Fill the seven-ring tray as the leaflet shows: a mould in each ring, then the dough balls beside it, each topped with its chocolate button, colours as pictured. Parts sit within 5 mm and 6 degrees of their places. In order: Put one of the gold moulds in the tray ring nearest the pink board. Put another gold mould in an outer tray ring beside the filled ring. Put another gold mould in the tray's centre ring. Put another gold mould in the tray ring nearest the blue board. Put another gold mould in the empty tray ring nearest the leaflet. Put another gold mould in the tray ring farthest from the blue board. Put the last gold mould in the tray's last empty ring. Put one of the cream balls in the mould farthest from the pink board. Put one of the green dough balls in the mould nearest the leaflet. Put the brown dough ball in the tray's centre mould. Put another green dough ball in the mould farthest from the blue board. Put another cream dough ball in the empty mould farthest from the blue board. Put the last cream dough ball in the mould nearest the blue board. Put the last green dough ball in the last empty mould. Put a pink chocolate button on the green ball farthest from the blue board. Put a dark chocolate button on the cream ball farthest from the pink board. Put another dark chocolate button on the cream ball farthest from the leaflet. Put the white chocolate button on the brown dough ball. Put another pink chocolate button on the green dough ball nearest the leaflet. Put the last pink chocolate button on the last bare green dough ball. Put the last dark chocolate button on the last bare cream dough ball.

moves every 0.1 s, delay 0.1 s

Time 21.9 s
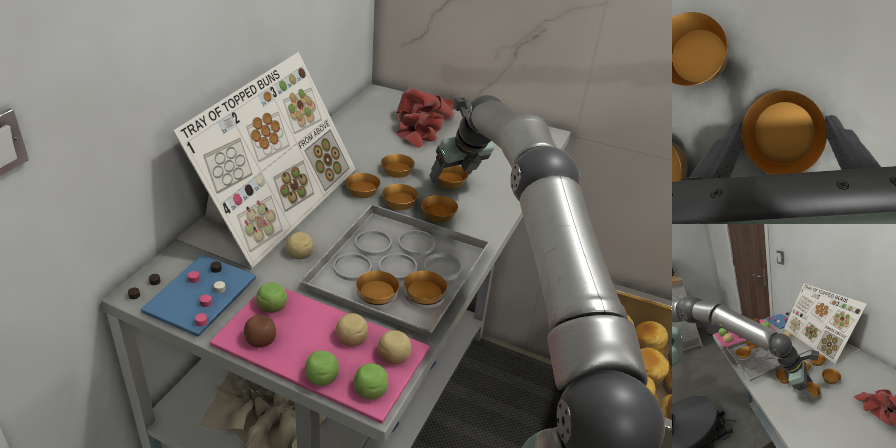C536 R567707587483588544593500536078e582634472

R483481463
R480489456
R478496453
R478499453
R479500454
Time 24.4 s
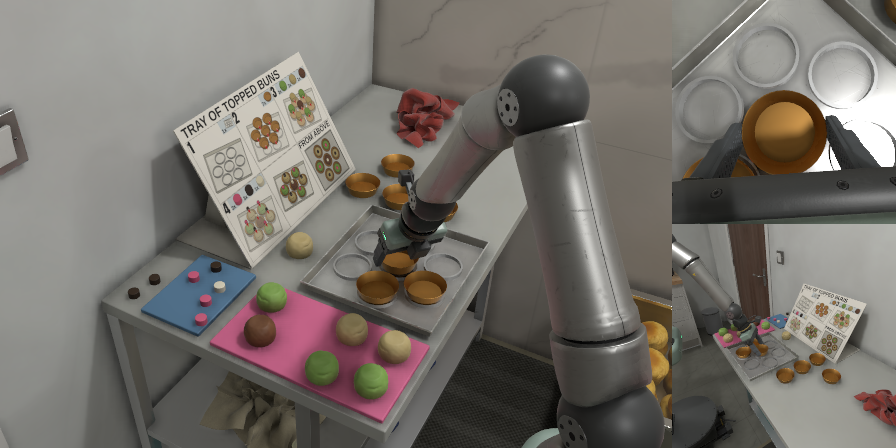C536 R532708511483588544593500536078e562586432

R500503500500500500510
R500501500500500500506
hold
hold
R500498500
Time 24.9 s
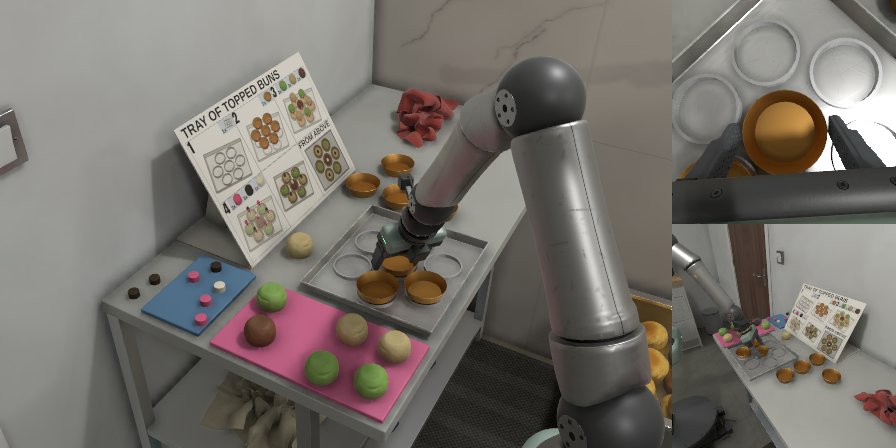C536 R532709511483588544593500536084e561586432

R500492500
R501484502
R501476512498500500500
R502472524497500499500
R504482537495500498500
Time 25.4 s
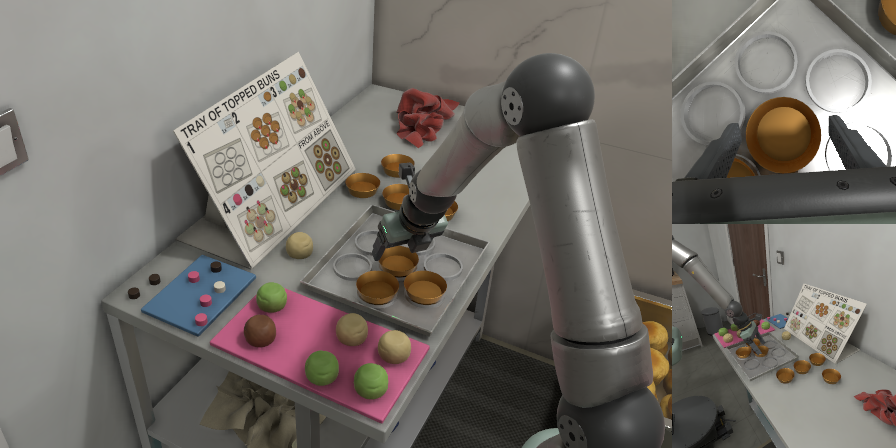C536 R533699516484589542594500535084e563584430

R504494547494500498510
R505500552493500498500
R505500552493500497500
R505500552494500497500
R505500551494500498500
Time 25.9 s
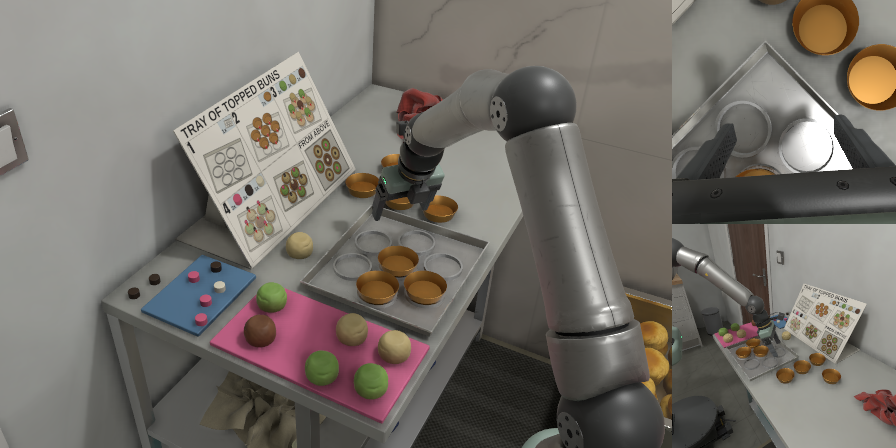C536 R535697541488594531593500535094e562599449

R505500549494500498500
R504500546495500498500
R503506539496500498500
R503514530497500499500
R501517518
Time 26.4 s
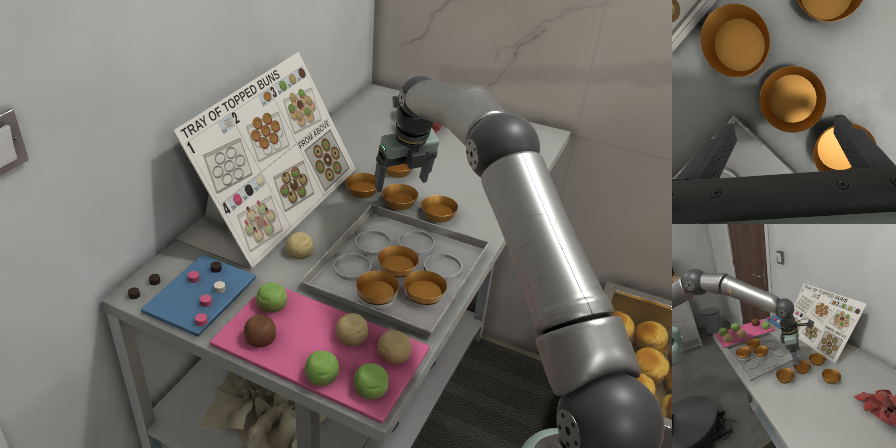C536 R537699565492598520593500536094e561629467

R500513508500500500500
R500506502
hold
R500500500
hold
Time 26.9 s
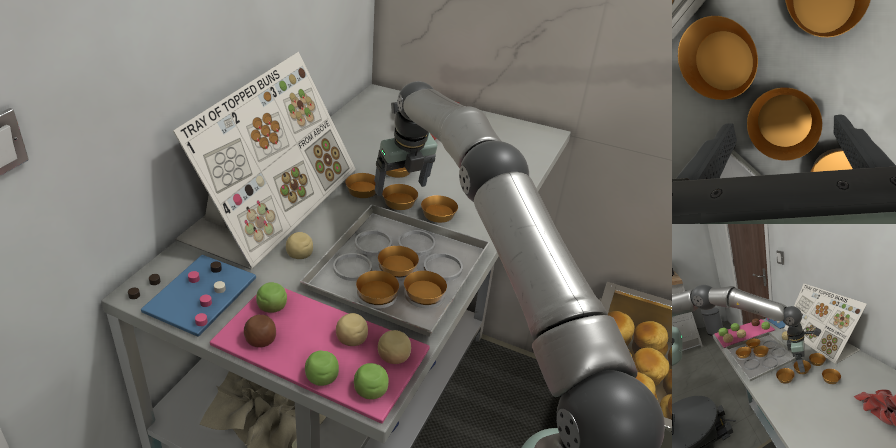C536 R537705568492598519593500536094e561634469

hold
hold
R500505501
R500511501
R500513501
R500510500
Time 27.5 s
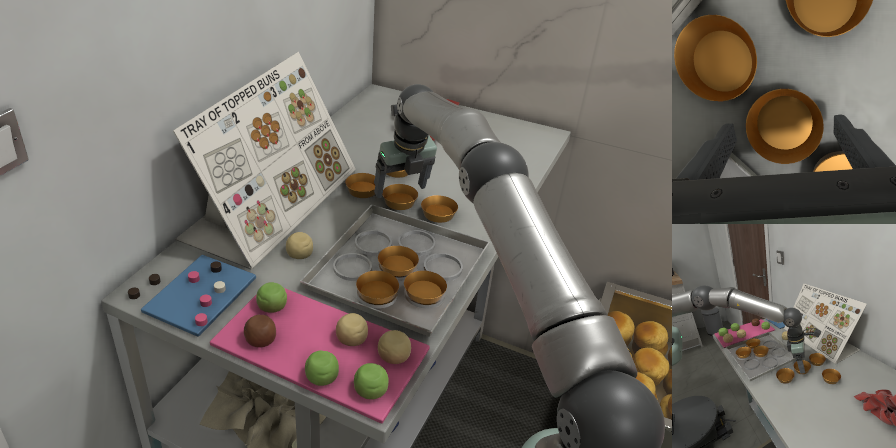C536 R537708568492598519593500536094e561636470

R500506500
R500503500
hold
R500501500500500500480
R500500500
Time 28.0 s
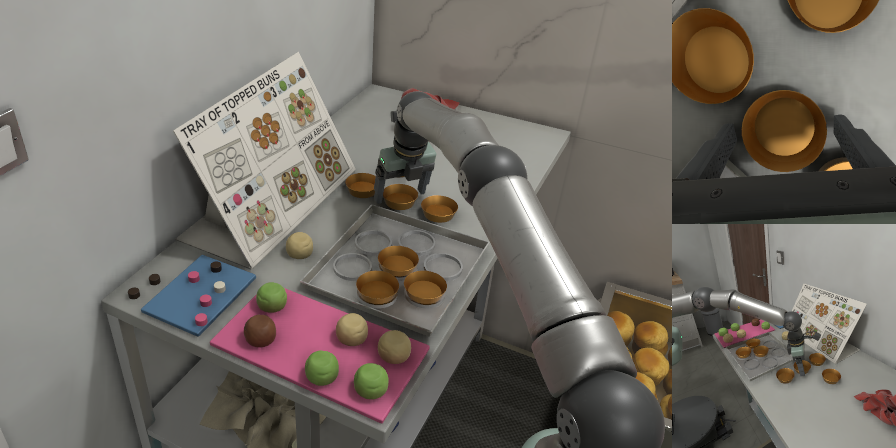C536 R537710568492598519593500536079e561636470

hold
hold
R500495500
R500488500500500500494
R496481491500499500500
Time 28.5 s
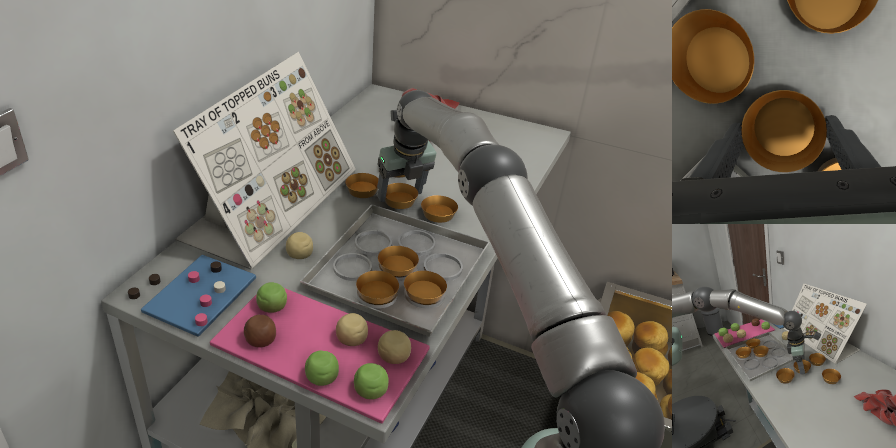C536 R537708568492598519593500536078e561635470

R488479476500497500500
R482481463500495500500
R479491455500494500500
R478498452499494500500
R477499452499494500500
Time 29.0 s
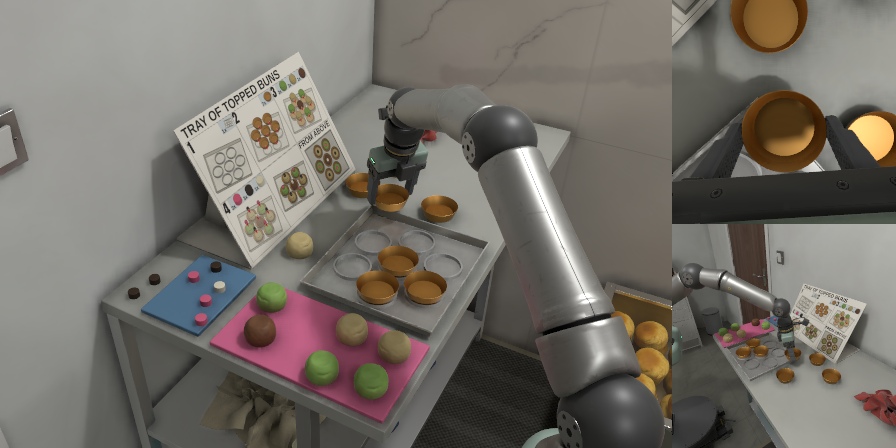C536 R527701546490598519589500545078e558610456

R477500453500494499500
R477500452500494499500
R477500452499494500500
R478500453499494500500
R480501458499494500500
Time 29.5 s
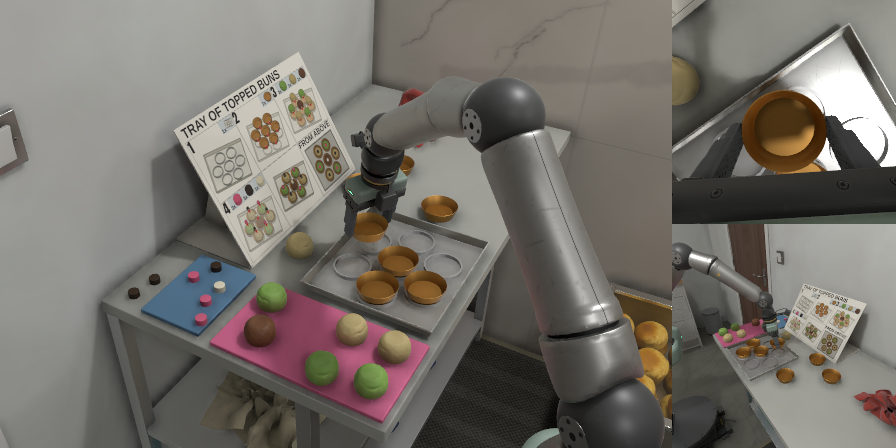C536 R516701522489598518584500554078e554595442

R483503464499495500500
R488506475500497500500
R494508487
R498507496
R500504500
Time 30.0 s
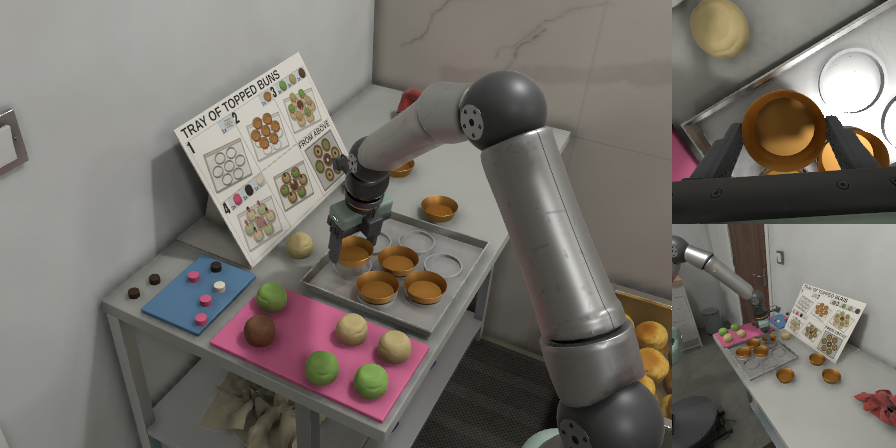C536 R510704510488598517582500558078e552592437

hold
hold
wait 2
R500505501
R500510501
R500511501
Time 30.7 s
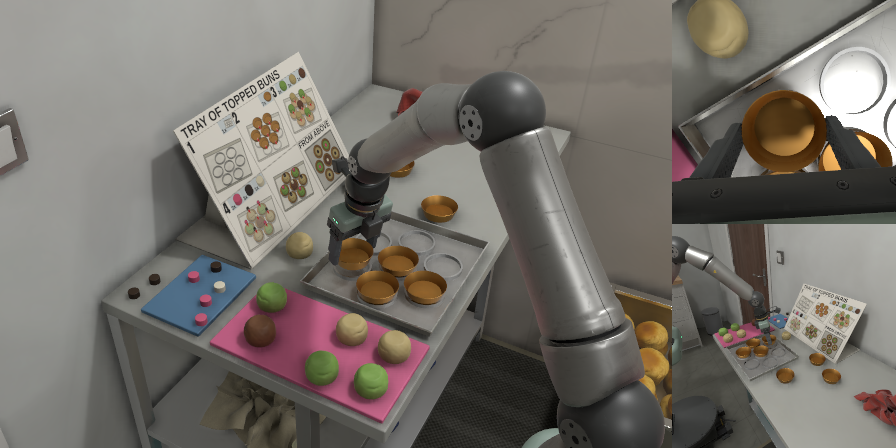C536 R510706511488598517582500558078e552593438

R500509500
R500506500
R500503500500499500510
R500501500500499500506
hold
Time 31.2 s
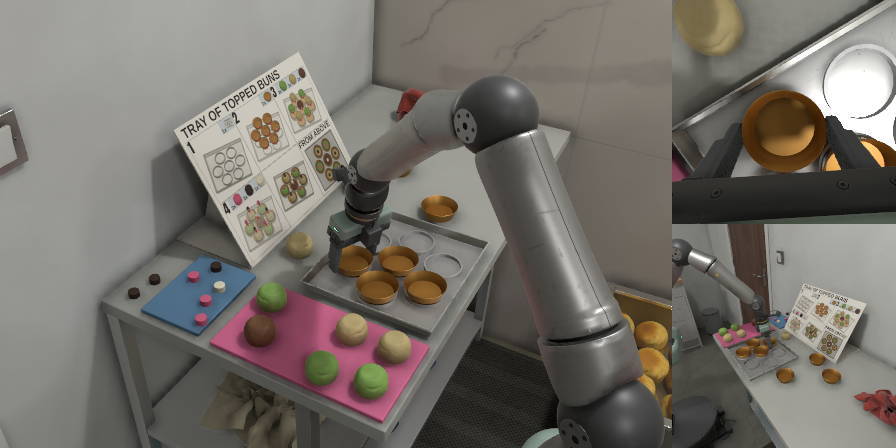C536 R510709511488598517581500559088e551595439

hold
R500498500
R500492500
R500484502
R502476514501502501500
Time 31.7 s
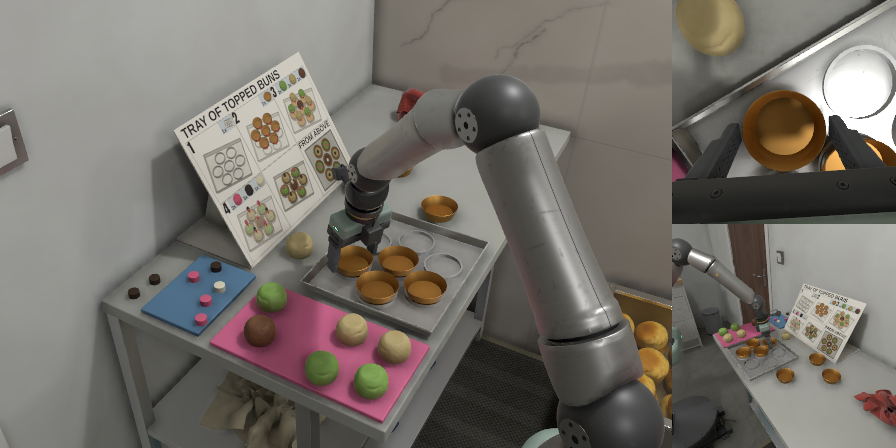C536 R510707511488598517581500559084e552593438

R503473528503504502500
R504482539505504503500
R505493547506505504507
R506499551506506504500
R505500551507506504503
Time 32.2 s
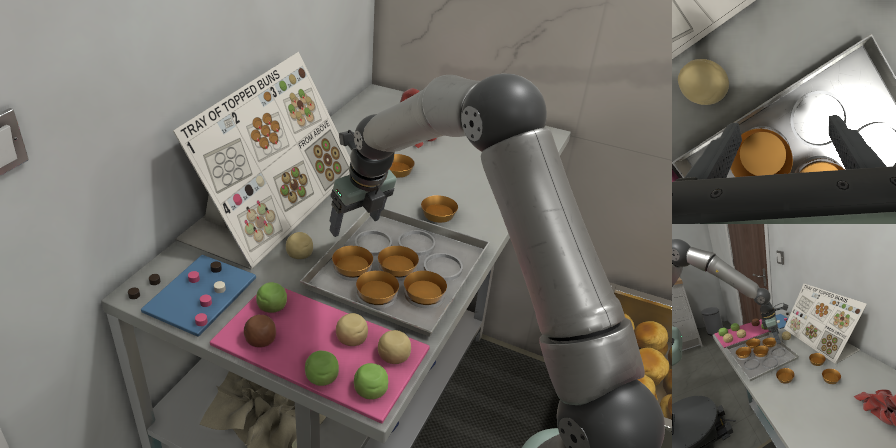C536 R513697533484595527586500551091e554598445

R505500551507505504500
R505501551507505504500
R505501551507506504500
R504500550507506503500
R506500551508505503500
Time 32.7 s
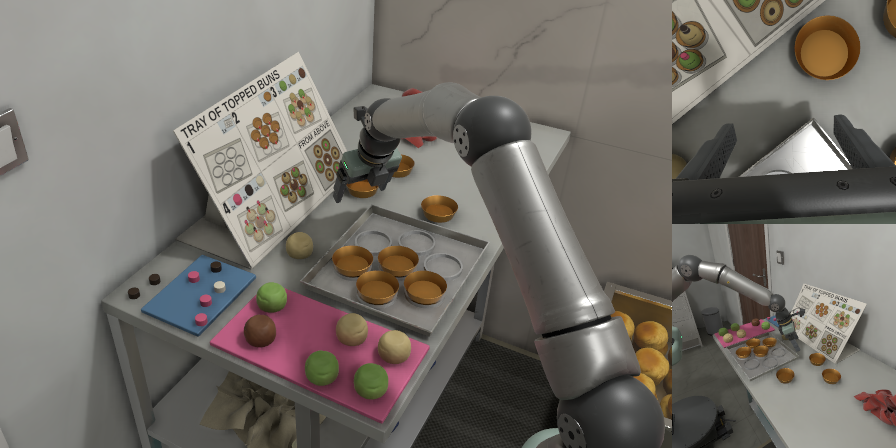C536 R515698558481590538590500543094e554614457

R505501549508505503500
R504507540506505502500
R502513529504503502500
R501514516503502501500
R501512506
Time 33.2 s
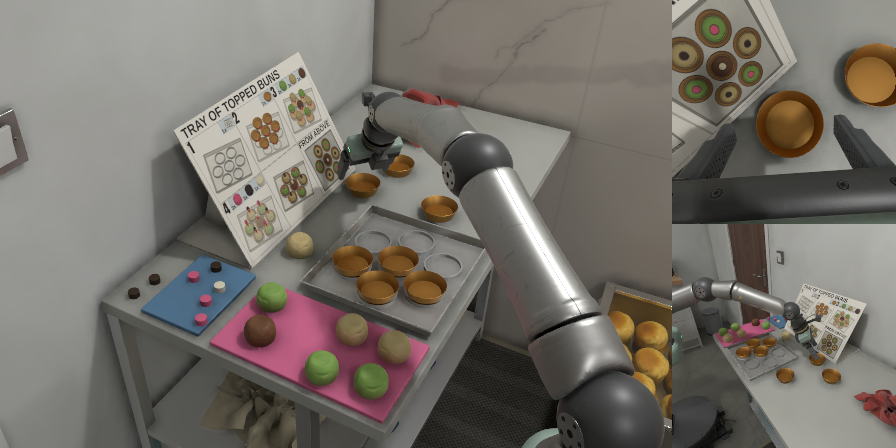C536 R517701579481586548593500536094e554632467

R499506501
hold
hold
hold
R499506500
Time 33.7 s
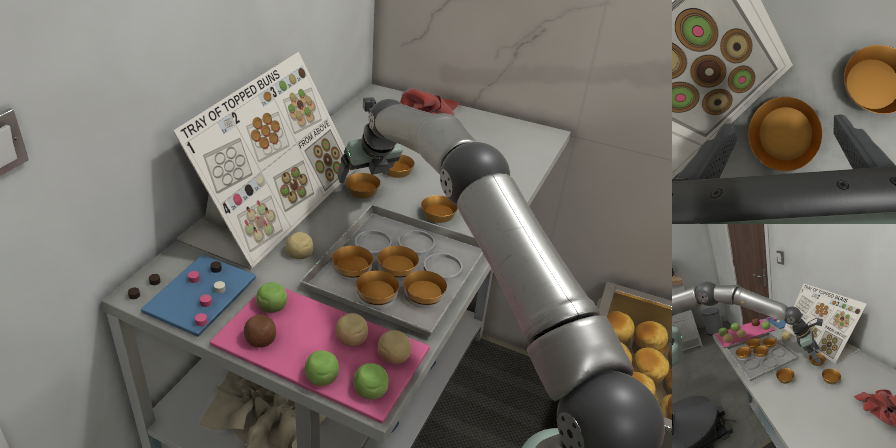C536 R517704580482585549594500535094e554633467

R499512500
R500513500
R500510500
R500506500
R500503500
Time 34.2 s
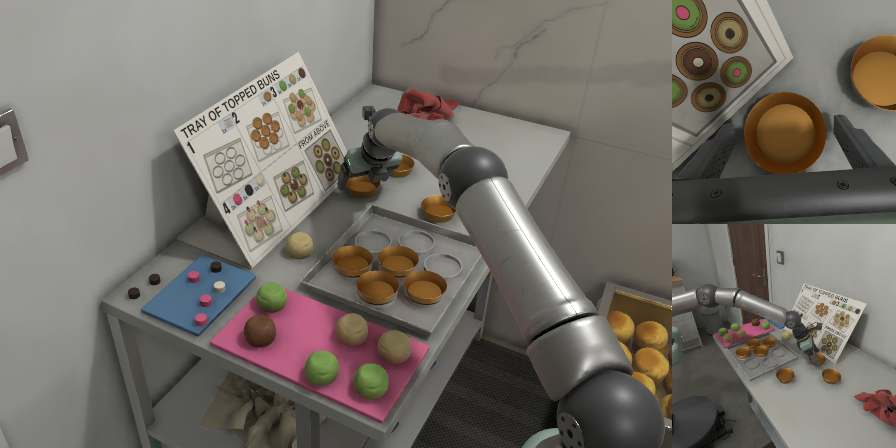C536 R517709580482585549594500535094e554636468

hold
R500501500500500500480
R500500500
hold
hold
R500496499500500500494
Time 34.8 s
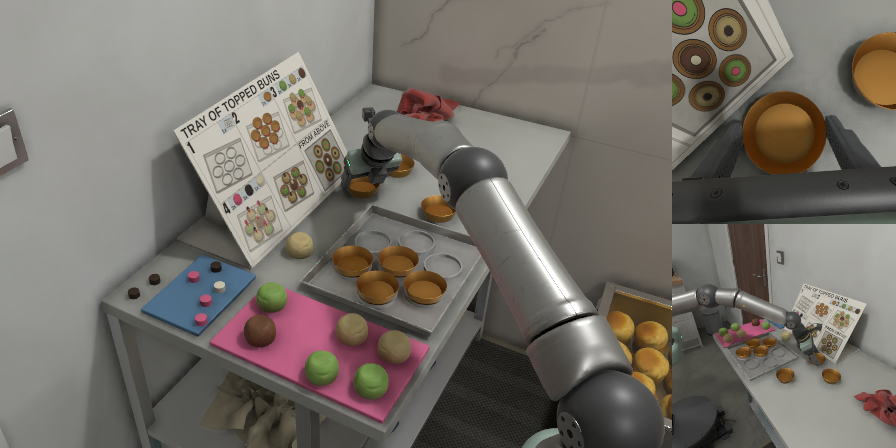C536 R517709580482585549594500535078e554636468

R500489498
R501483489
R502480473
R503482460
R504488453
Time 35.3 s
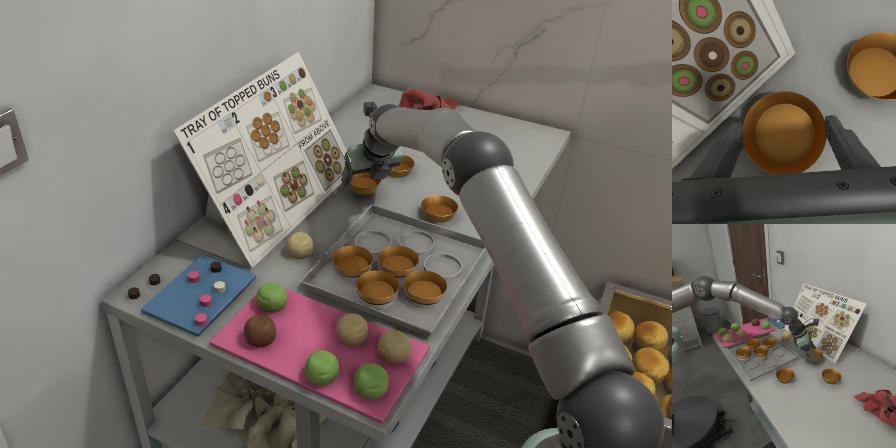C536 R517702572481585550594500535078e554618460

R504495450
R503499449
R504501450
R504500451
R504501455
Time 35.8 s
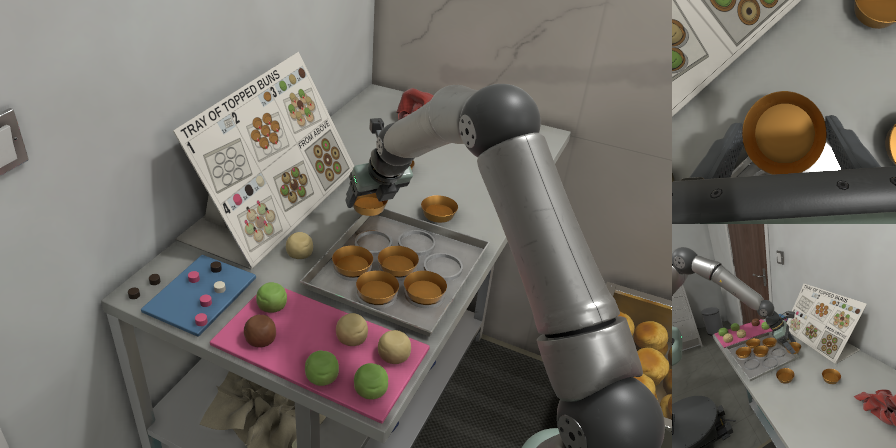C536 R520700544481585550594500535078e555597443

R503504463
R502507476
R500509488
R500508496
hold
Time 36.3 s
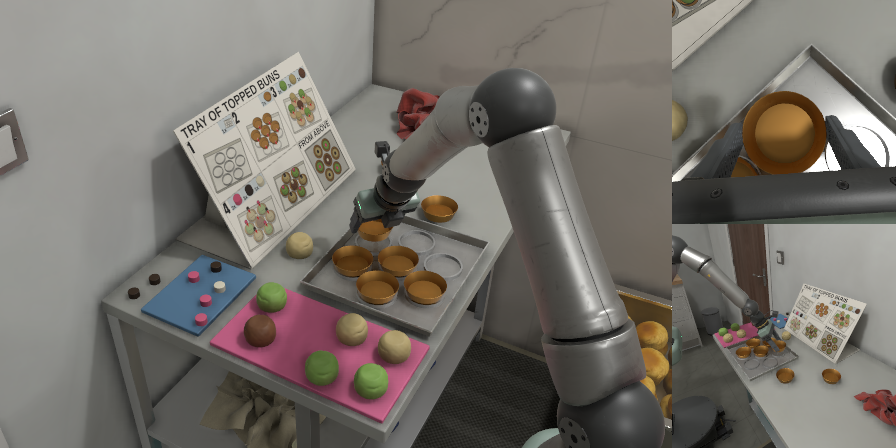C536 R521703530482585549594500535078e555592438

hold
hold
R499506501
R499511501
R500512501
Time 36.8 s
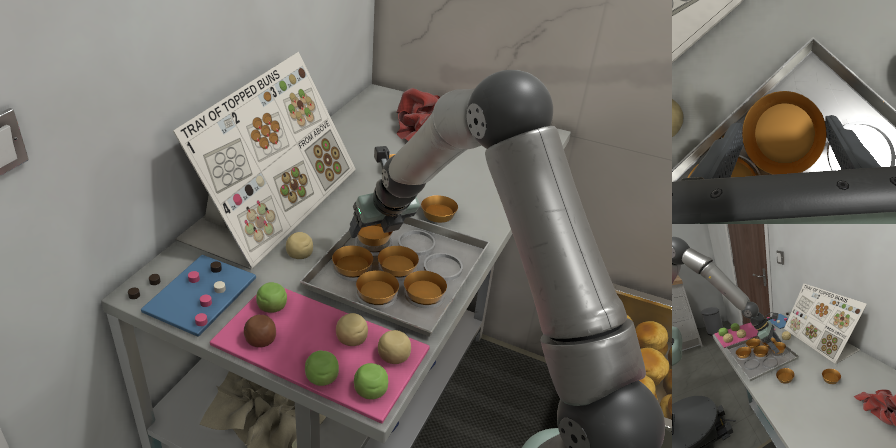C536 R521706530482585549594500535078e555594440

R500509500
R500505500
R500502500500500501510
R500501500500500500506
hold
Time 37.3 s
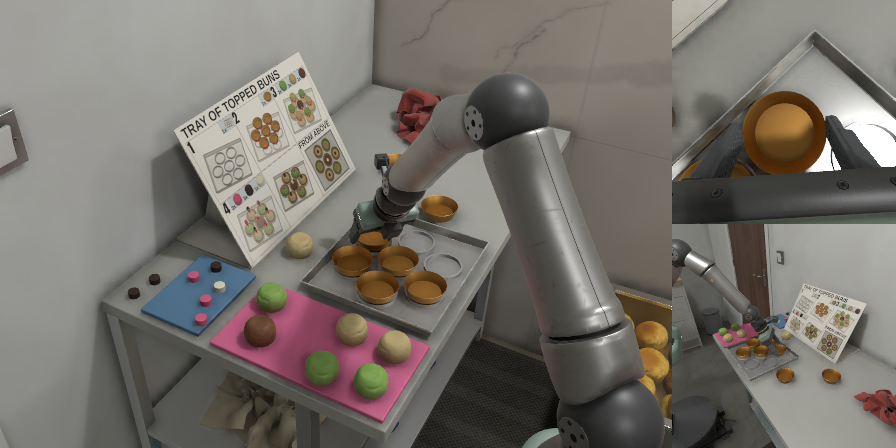C536 R521708530481585550594500535084e555595441

hold
R501499500
R500493500
R501484501500499500500
R506476504498497500500
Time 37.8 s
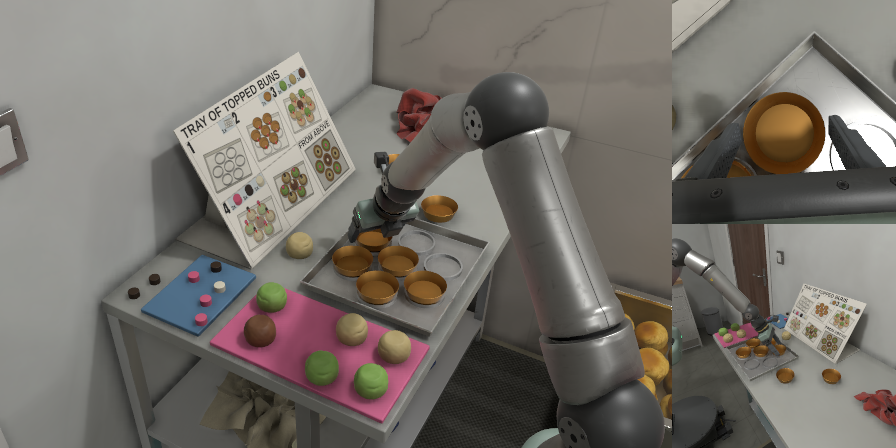C536 R521705530481585549593500536084e555593440

R513473509495494498500
R520481514492491496500
R525492517490488495506
R528499519489487495500
R528500519489487495504
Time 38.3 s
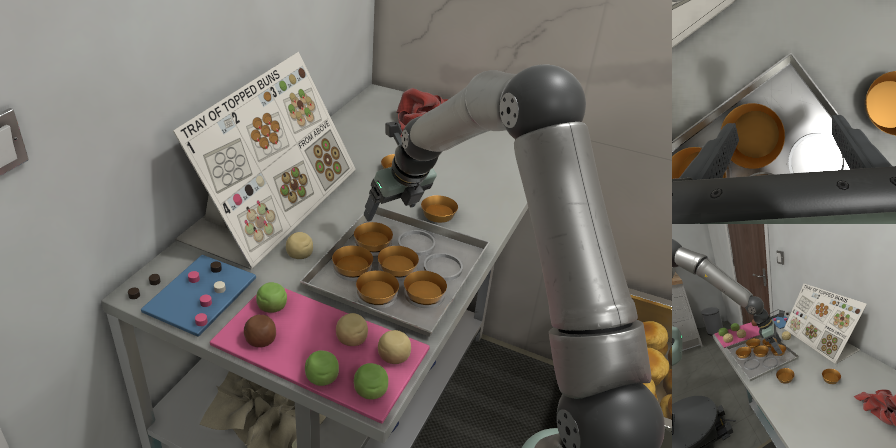C536 R532697538481593532585500552090e569595446

R527500519490487494500
R527501519491487493500
R527501519491487492500
R527501519491488492500
R527501519492488492500
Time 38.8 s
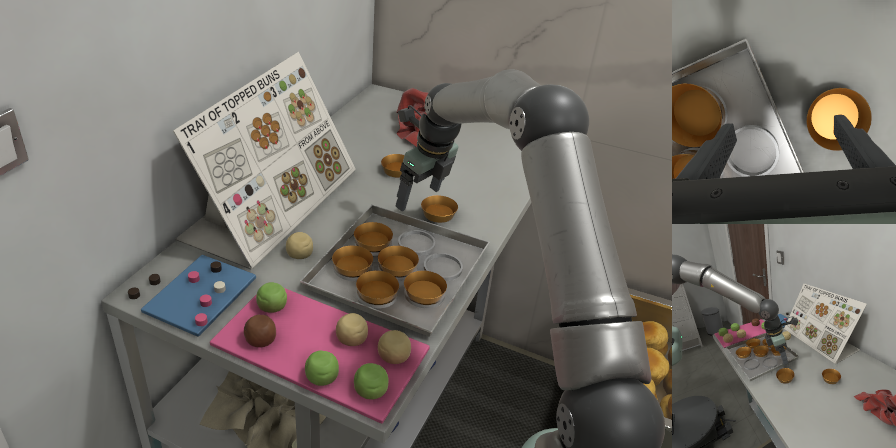C536 R547697549488599511570500571094e574609459

R526504518493487491500
R522512515494489492500
R516519512496492494500
R509518507498496497500
R503513502
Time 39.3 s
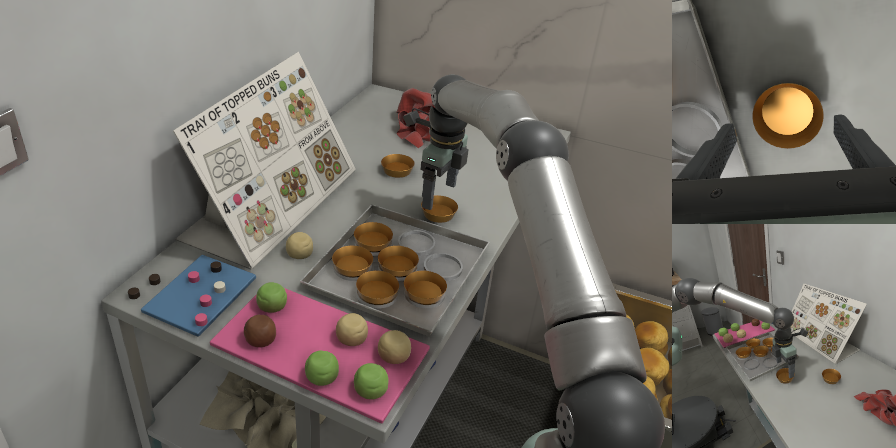C536 R558704556499600500556501583094e574627469

R501506500500500499500
hold
hold
hold
R500505501
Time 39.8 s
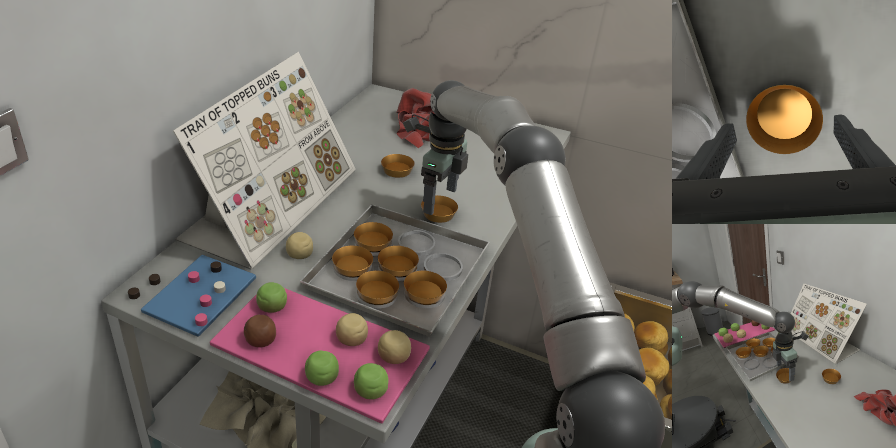C536 R558705556500600500556500583094e573627469

R500511501
R500513501
R500510500
R500506500
hold
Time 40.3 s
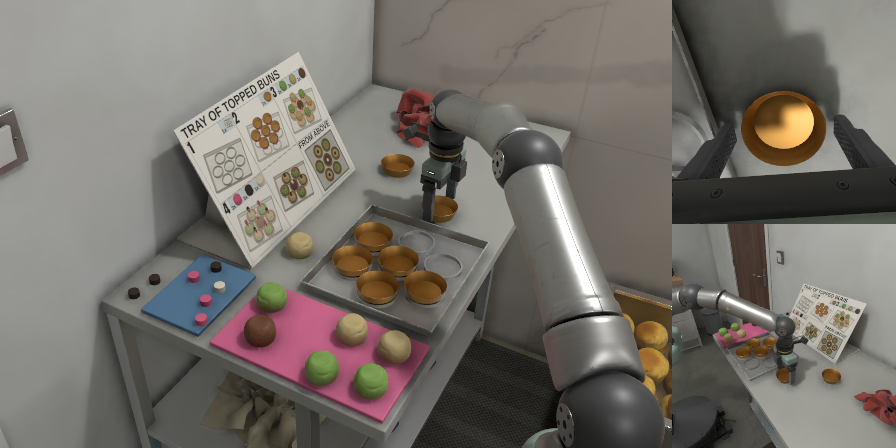C536 R558710556500600500556500583094e573630470

hold
R500500500500500500480
hold
hold
hold
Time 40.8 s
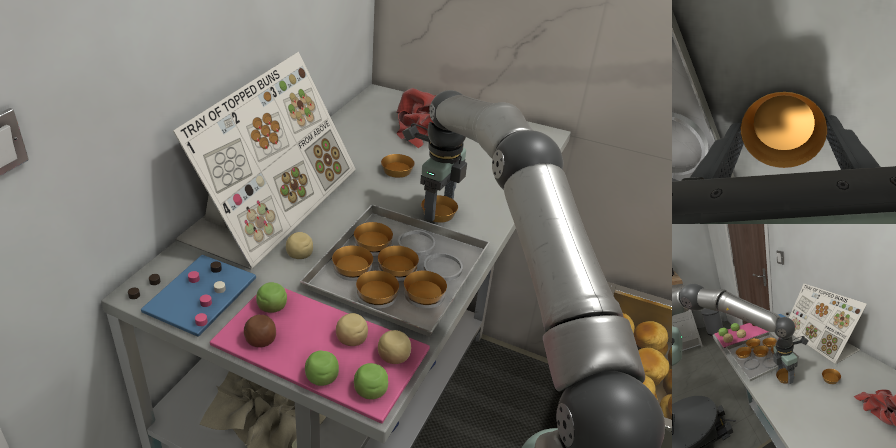C536 R558710556500600500556500583077e573630470

R500499500
R500493500500500500495
R500486498500499500500
R499480490500496500500
R498478481500492500500
R498484471500487500500
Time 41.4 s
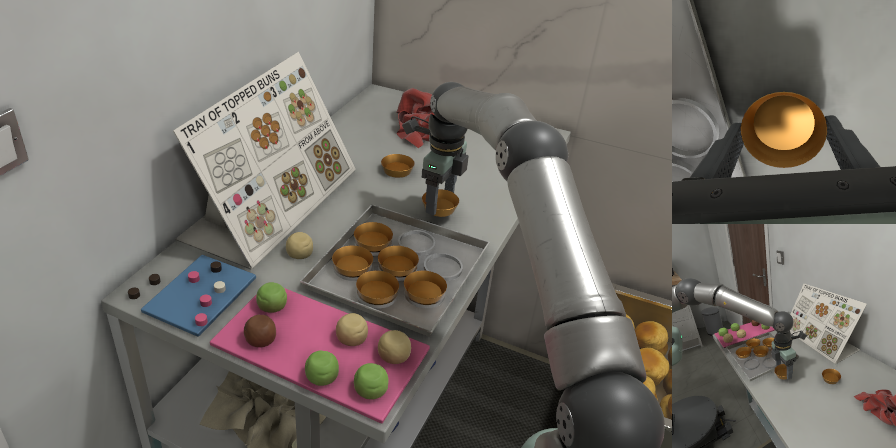C536 R557703552500600500551500586077e574621466

R498494464500484500500
R497499461500483500500
R496500461499483500500
R497500461499483500500
R497499461499484500500
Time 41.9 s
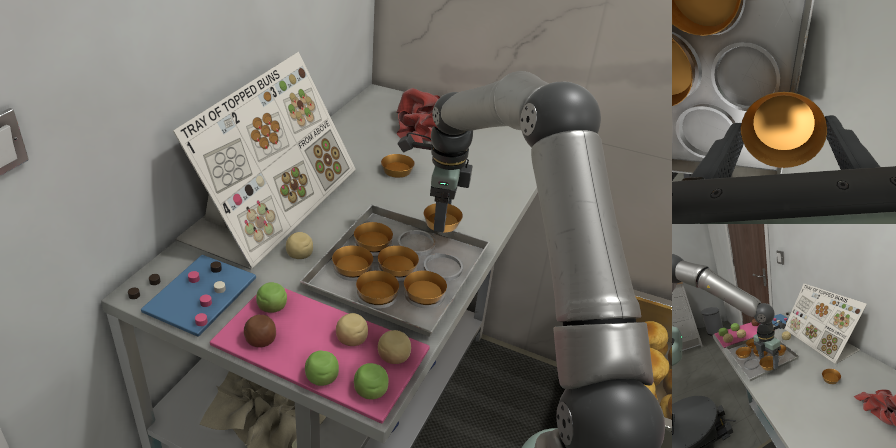C536 R556701531500600500521500598077e577601454

R497499461500484500500
R497500462500484500500
R498502466499485500500
R498505473499488500500
R498508484500493500500
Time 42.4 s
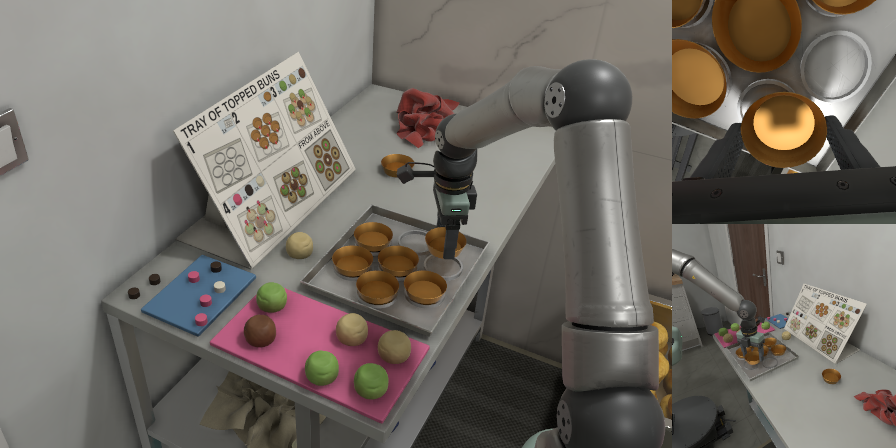C536 R555702512500600500493500600077e580591443

R499508493500497500500
R500506498
R500502500
hold
hold
R500505500
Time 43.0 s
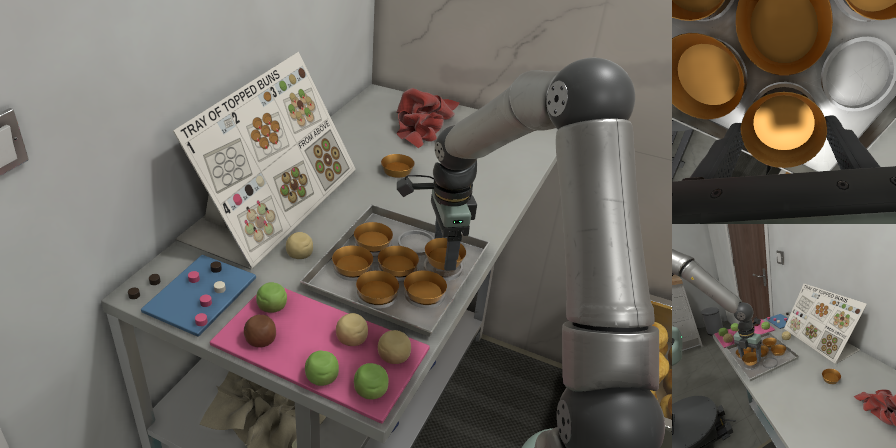C536 R555705510500600500490500600077e580591443

R500510500
R500511500
R499509500
R500505500
R500502500500500500510
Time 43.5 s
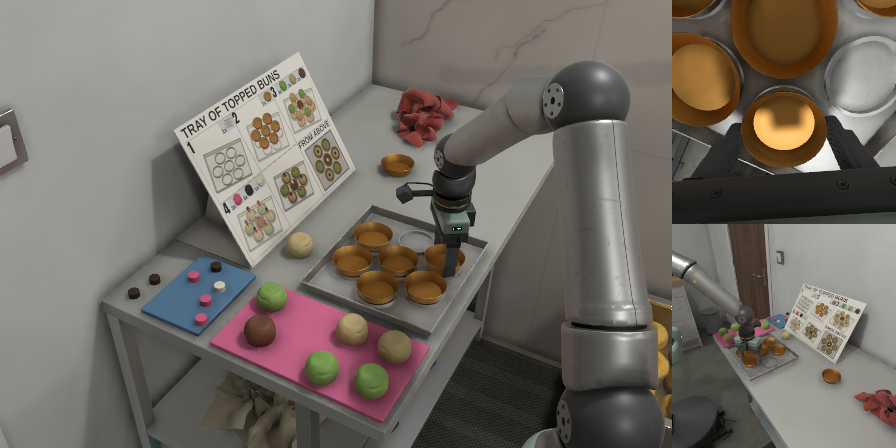C536 R555709510500600500490500600077e579593445

R500501500500500500507
hold
hold
R500498500
R500492500
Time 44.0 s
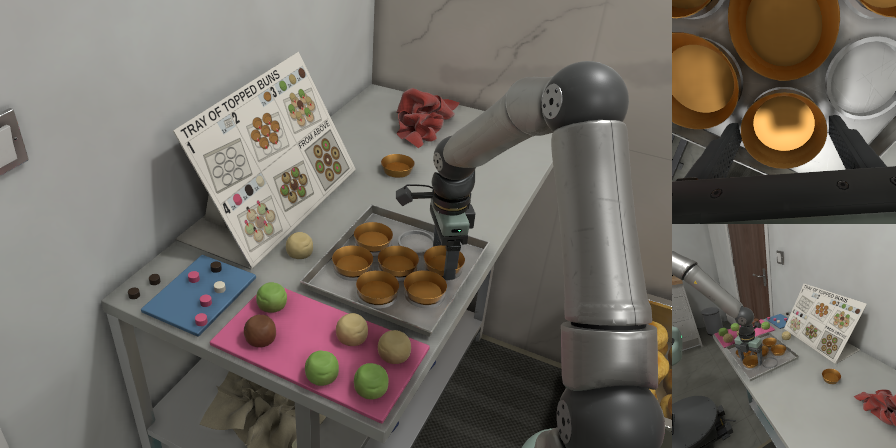C536 R555710510500600500490500600084e579593445

R500483502
R499474508500503502500
R497470517500507505500
R496480527500511507500
R495493534500514509500
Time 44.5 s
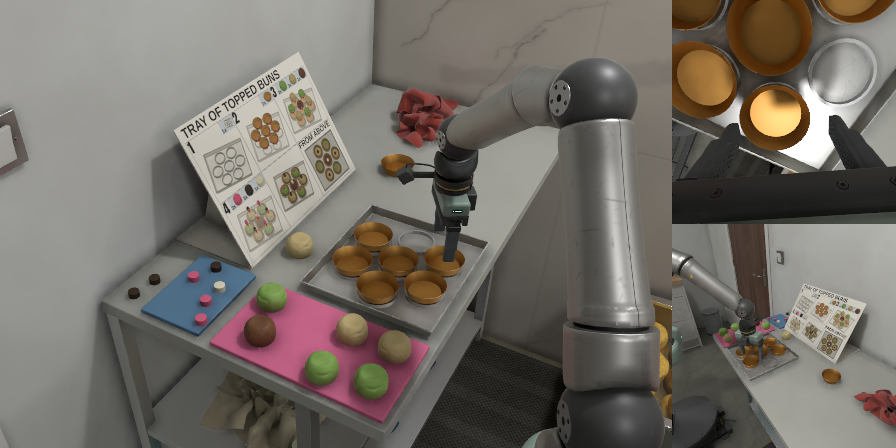C536 R554698516495600501498499600084e582592444

R494499536500515510500
R494500536501515509504
R493500537502515509500
R493501537503515510500
R494500537504515509500
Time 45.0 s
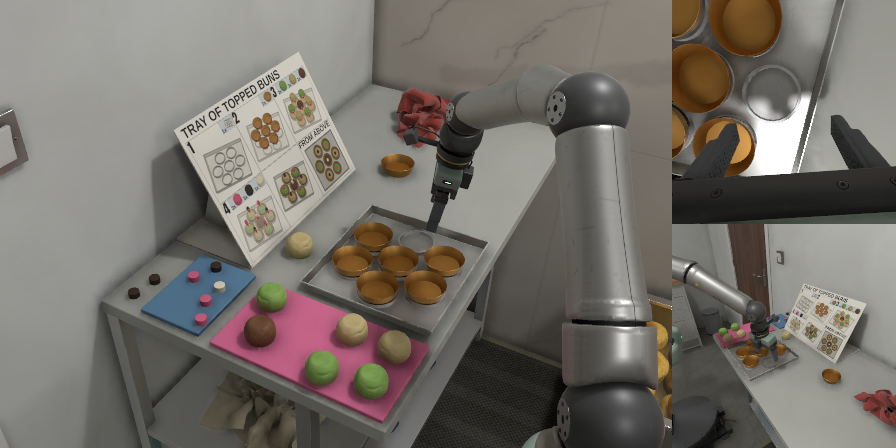C536 R550697538477597506529500596088e584602454

R494500537504515509506
R493500536504515509500
R494500536505515509500
R494500537506515508500
R494501537506515508500
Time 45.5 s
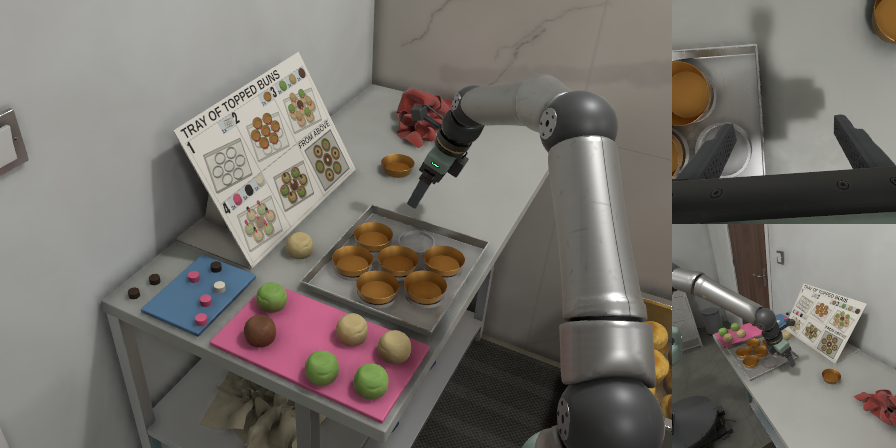C536 R546697556466592520552500585094e585612462

R494500536506515507500
R494500536507516507500
R493500536507515507500
R494500537507515507500
R494500537508515506500
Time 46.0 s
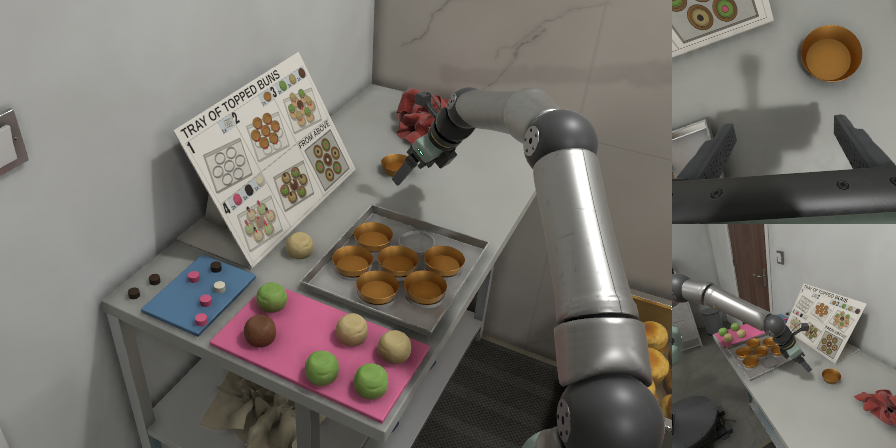C536 R543697576463583541575501567094e581623468

R493500536509515505500
R493501536509515505500
R494502536509515504500
R495507532508514503500
R495512526507511503500
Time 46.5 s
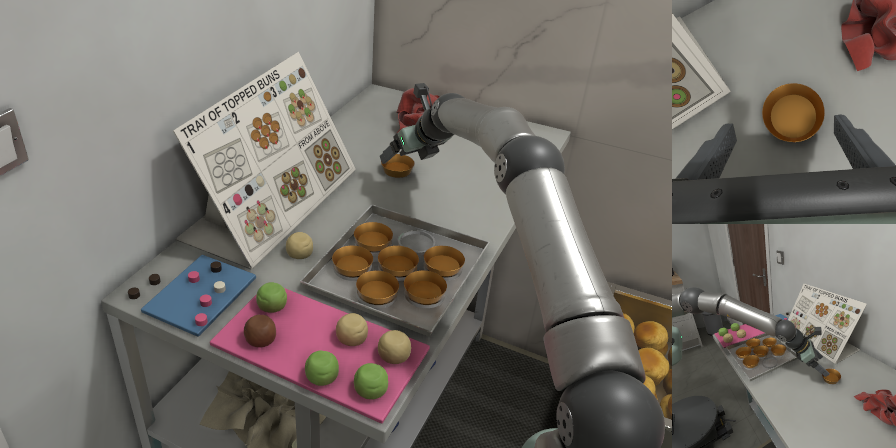C536 R539698597471571564591500541094e571638473

R497514515504506501500
R499512506502503500500
hold
R500502500
hold
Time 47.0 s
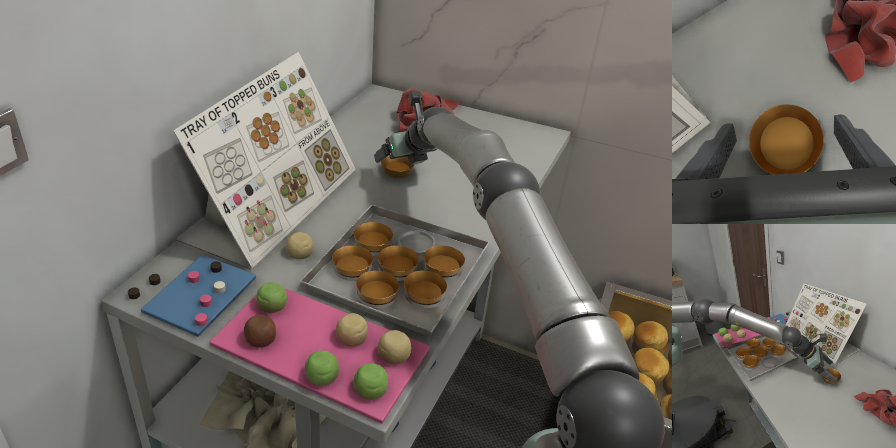C536 R538703602474568568594500535094e569646474

hold
R500506500
R501512501
R501514501
R500511500
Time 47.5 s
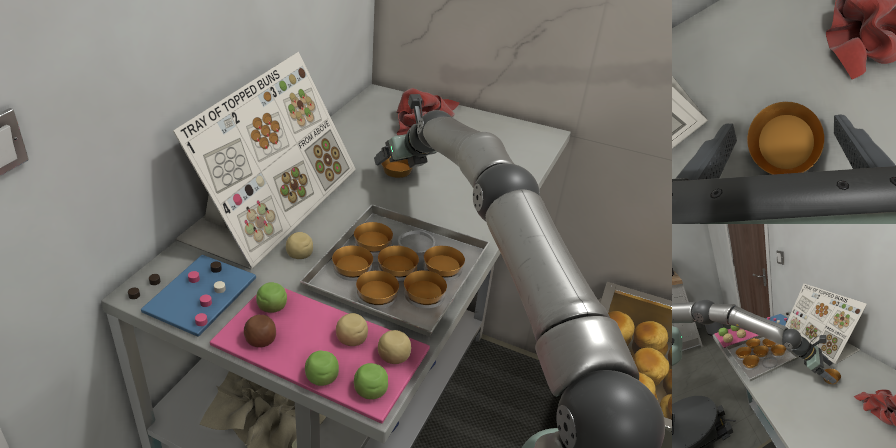C536 R538706602474568569594500535094e569648474

R499507499
R500503500
hold
hold
R500500500500500500479
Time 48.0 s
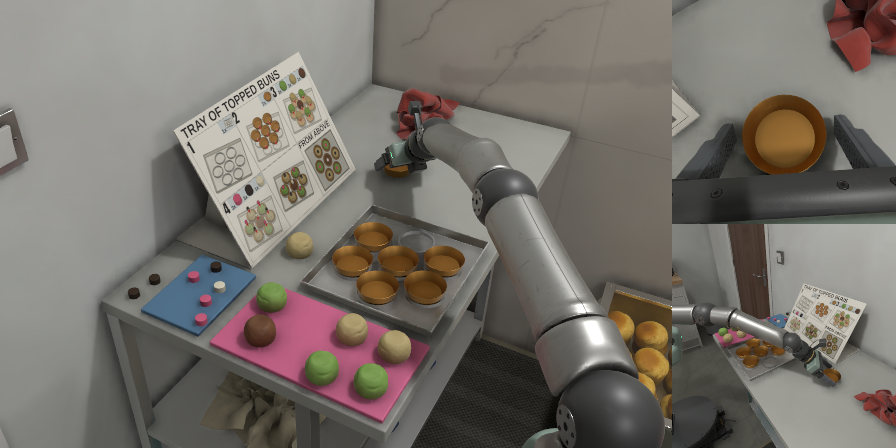C536 R538709602474568569594500535094e569649475

hold
hold
hold
R500499500
R500493499500500500495
R500486495
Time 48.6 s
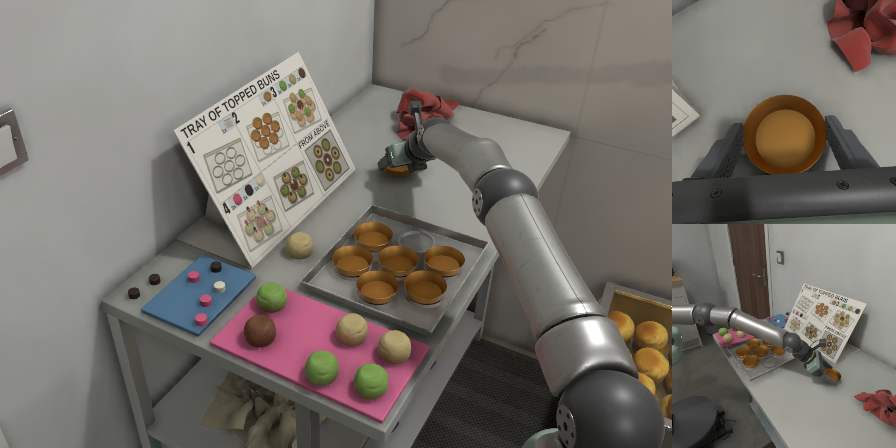C536 R538709602474568568594500535077e569648474

R501481484500499500500
R502481472
R503485461499499500500
R503492454499498500500
R502497450
